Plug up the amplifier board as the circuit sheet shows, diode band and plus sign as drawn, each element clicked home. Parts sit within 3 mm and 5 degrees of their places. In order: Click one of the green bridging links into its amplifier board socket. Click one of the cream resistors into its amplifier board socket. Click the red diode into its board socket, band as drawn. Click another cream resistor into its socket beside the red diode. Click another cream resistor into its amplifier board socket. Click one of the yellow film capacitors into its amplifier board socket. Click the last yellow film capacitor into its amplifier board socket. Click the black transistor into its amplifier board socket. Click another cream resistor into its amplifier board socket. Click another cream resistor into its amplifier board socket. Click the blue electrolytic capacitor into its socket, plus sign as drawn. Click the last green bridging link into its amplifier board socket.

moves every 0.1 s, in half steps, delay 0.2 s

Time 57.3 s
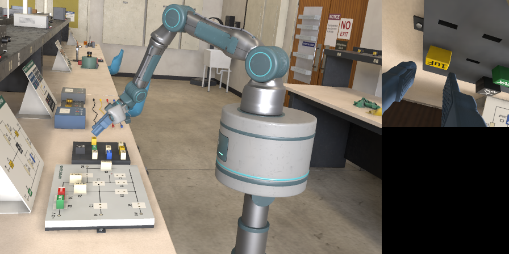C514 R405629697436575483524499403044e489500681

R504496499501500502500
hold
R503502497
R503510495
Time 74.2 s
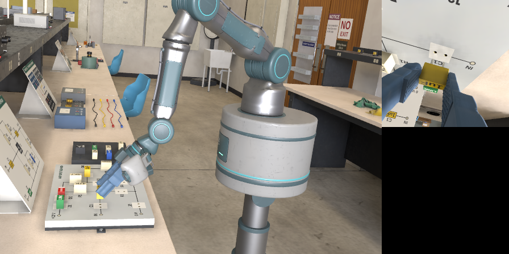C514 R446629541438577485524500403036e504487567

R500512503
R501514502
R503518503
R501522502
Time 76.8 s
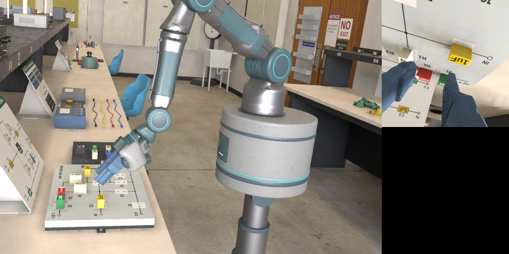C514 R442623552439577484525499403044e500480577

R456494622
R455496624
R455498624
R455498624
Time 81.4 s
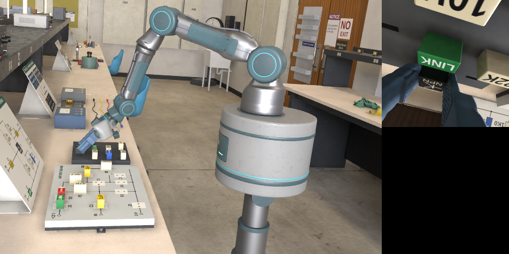C514 R399638664436575484524499403037e479503662

hold
hold
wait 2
R502480499
R502460499
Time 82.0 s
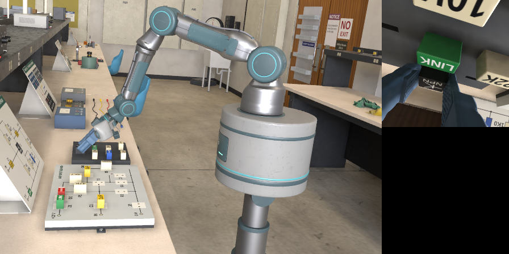C514 R399638664436575484524500403036e479503662

R503442497
R506436492
R514442473
R525454445
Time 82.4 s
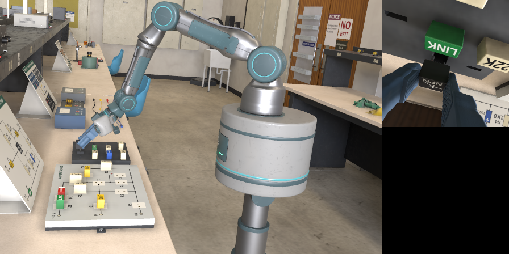C514 R399631664436575484524500403036e480497661

R540466414
R550474391
R556482380
R558488376499498498500
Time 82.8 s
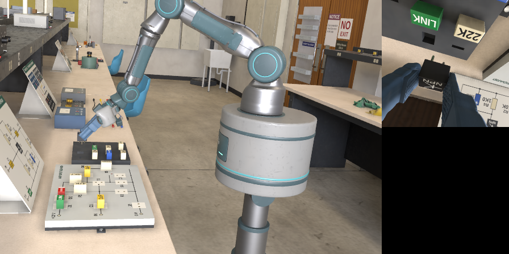C514 R404622653436575484523500403036e483486654

R558494376
R558496376
R559498378
R559502378
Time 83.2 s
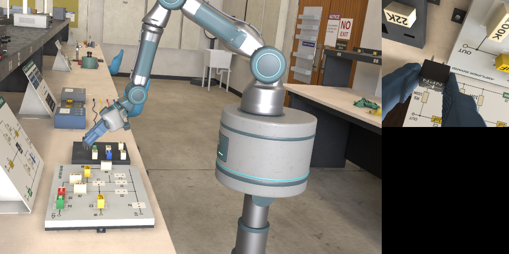C514 R415619628436575484524500403036e484479636

R558508379
R555512381
R549518394
R542522413
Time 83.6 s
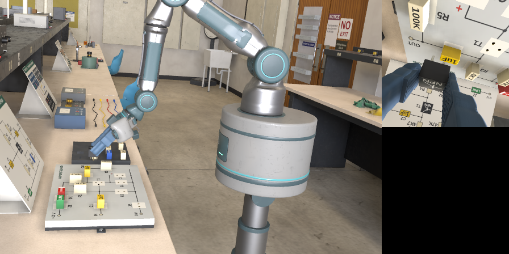C514 R427620602436575484523500403036e485478615

R528528446
R515532477
R505522496
R501506502500500500500
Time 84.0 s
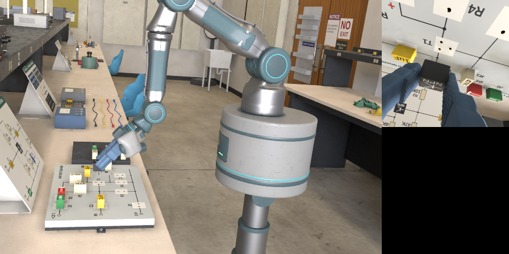C514 R436625583436576485524500403036e487482598

hold
hold
hold
hold
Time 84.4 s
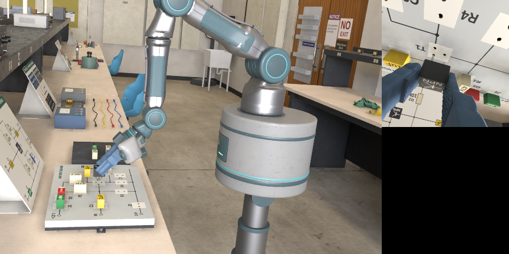C514 R436628582436575484524500403036e486485596

R501498504
R501498507
hold
hold
hold
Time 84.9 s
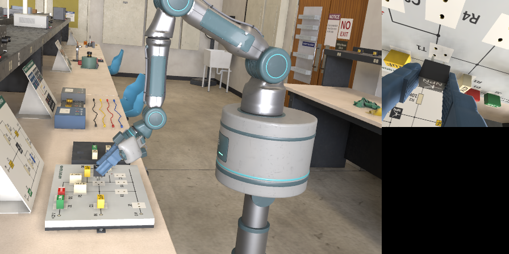C514 R436628583436575484524500403036e486485597

R501508502
R501518502498500501500
R501522502
R503520503
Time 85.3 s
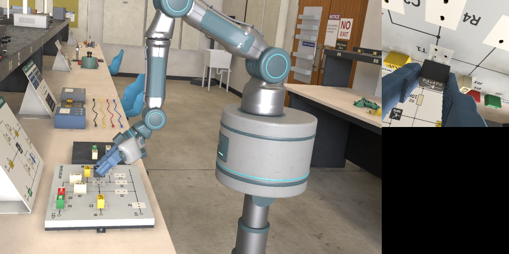C514 R436630583436575484524500403036e486486597

R501518502
R501522502
R501524502
R501522502
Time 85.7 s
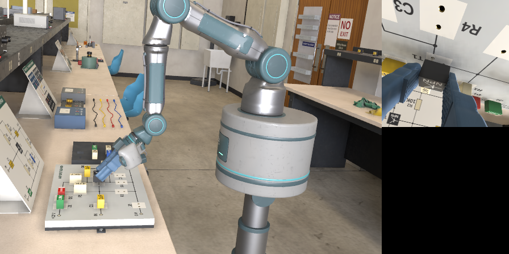C514 R436634583436575484524500403036e484490596

R501520502
hold
hold
R501502502
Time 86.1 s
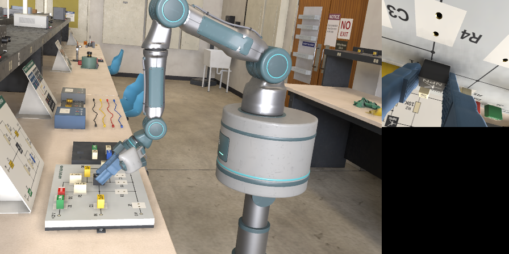C514 R436636583435575484524500403037e483494596

R501498502499502498510
R501496502499502498507
hold
hold
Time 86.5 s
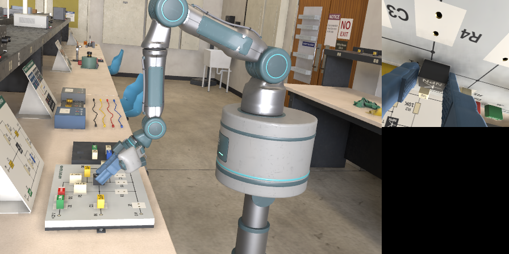C514 R436636583436575484524500403046e483493596

R503492503
R503478500
R504462499
R504446499
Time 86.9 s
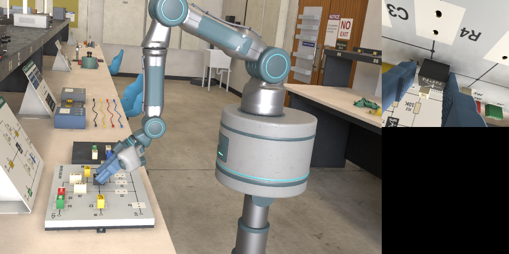C514 R436636583436575484524499403044e483493596

R499438506500502500500
R494450536500520500500
R489470571500540500486
R484486599502552499500
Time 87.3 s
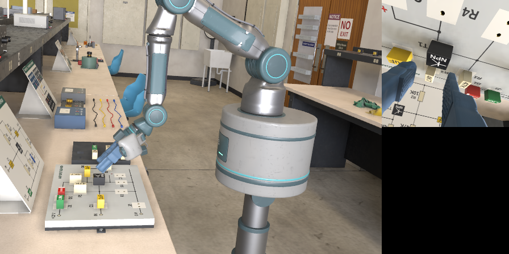C514 R436626583436575484523499403044e487483597

R479492619502558499500
R480494629502560499500
R482496635500560500500
R482498635500560500500
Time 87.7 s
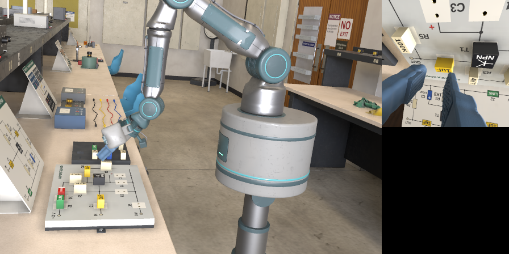C514 R432622605436576510483499401030e488479602

R482500635502562499500
R482502632502562499500
R484504633502560499500
R485508632502560499500
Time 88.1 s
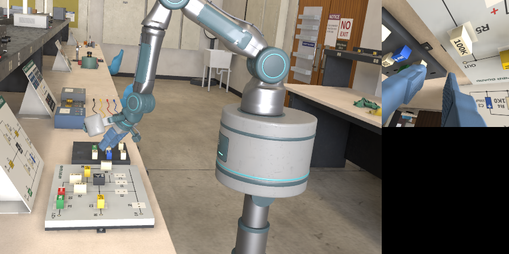C514 R428622633447577536443499418030e485480613

R486510627500560500500
R487512615500556500500
R489516603500552500500
R496522576502542499500
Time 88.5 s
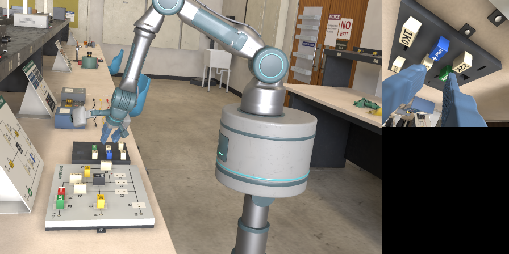C514 R424624660468578554414500450030e481485625

R499522548502532499500
R500514521501516502500
R502504506
R504498499501500502500
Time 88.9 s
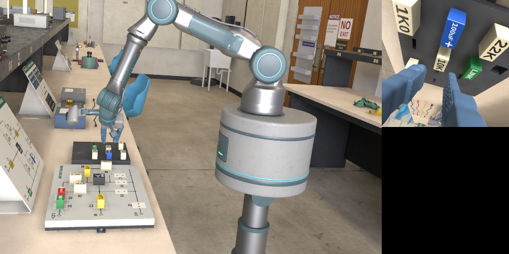C514 R423628674484578561403501474030e477493633

hold
hold
hold
hold
hold
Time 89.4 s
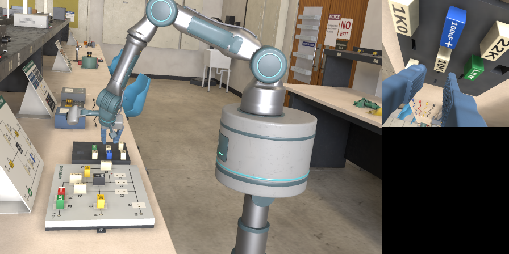C514 R423629675485578561403500476030e476494634

R503496497
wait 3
R503508500
R501518502
R503530500
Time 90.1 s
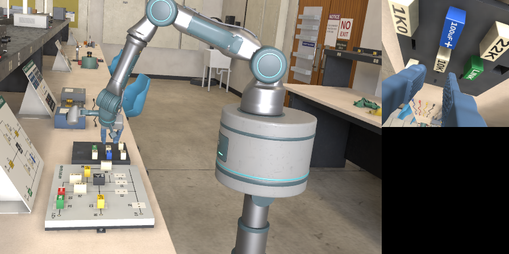C514 R423629675485578561403500476030e476494634

R503532500
R507528499
R508518501
R507508499
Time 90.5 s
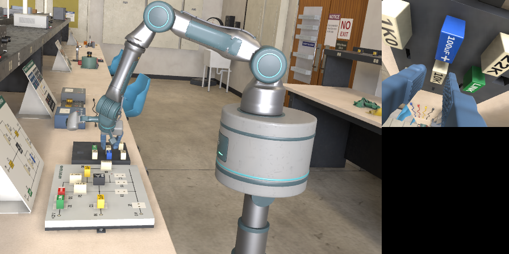C514 R423636675485578561403500476030e474500634

R504502499
hold
R503498500501500502470
hold
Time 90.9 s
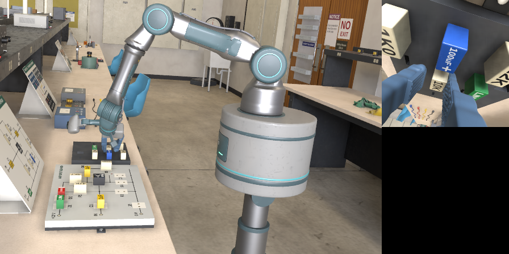C514 R423638675485577561403500476030e474502634

hold
hold
hold
hold
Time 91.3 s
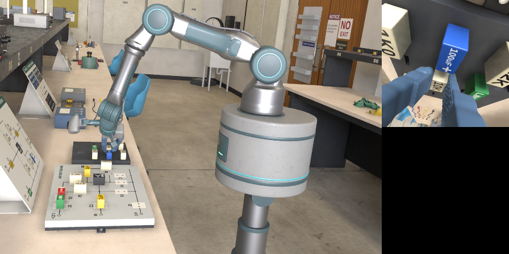C514 R424638675485577562403499476019e474502634

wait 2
R502480499
R502460499
R503442497
R505436493500498500500
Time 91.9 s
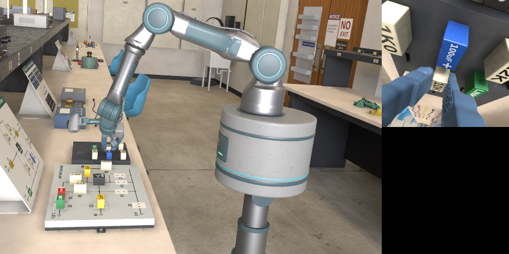C514 R423636675484577562403499476018e474501634

R511442470502484499500
R519456442502468499500
R528468409500456500500
R536476384500450500500
